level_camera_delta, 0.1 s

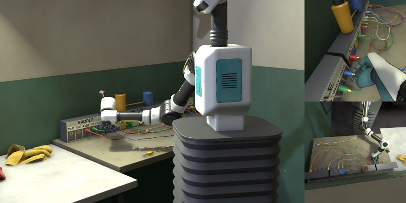R -258 572 2155, -58 71 41, 72 21 66, 0, tips 14 37 124, 16 57 126, 7 43 74, -10 40 66, -21 39 60. Base. Camera 1442, 0 20 98, 100 1 0

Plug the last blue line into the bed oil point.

R494499506500500501500t502500501i500499500m500500500r500500500l500500500 B500500500
